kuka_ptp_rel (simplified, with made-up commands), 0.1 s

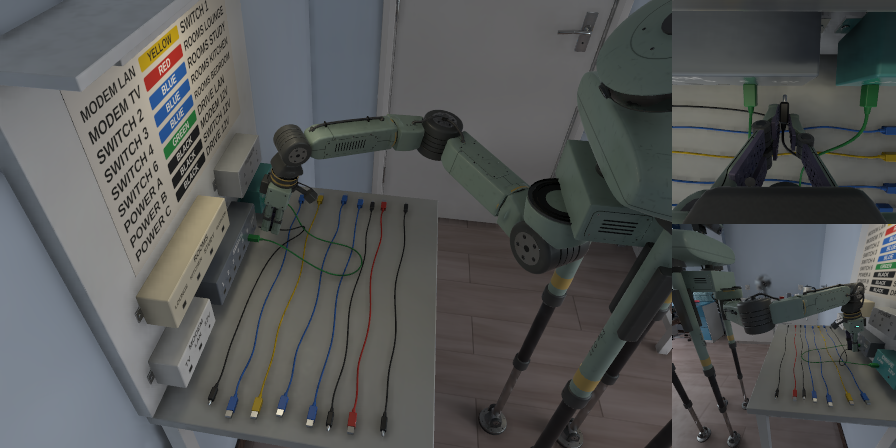R joints 57 98 -84 89 89 -83 34, 835 -112 85, 27 0 -96, 0 -100 0, 11. Torso joints 607. Base. Camera 530 758 894, 12 -74 -67, -99 -16 0

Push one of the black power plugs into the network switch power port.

PTP_REL {A1 -0.24, A2 -0.03, A3 -0.03, A4 -0.36, A5 -0.04, A6 -0.01, A7 -0.12}
GRIP(0.1)
